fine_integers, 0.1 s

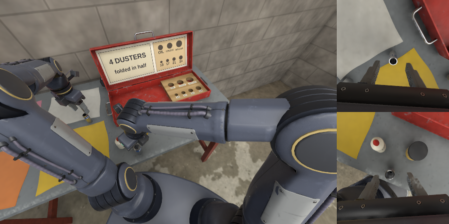R 225 210 112, 10 23 -97, 93 -38 1, 60. L 298 539 102, 1 0 -100, 0 -100 0, 56. Base. Camera 43 24 591, 59 18 -79, 29 -96 0
22520,20984,11157,-24793,-16673,-3234,6007,29850,53950,10162,31387,-44,82,5597,0,0,0

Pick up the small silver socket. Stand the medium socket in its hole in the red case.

21842,21569,9288,-24732,-16617,-3242,6007,29790,54208,9151,31400,-45,85,5597,9,6,-6
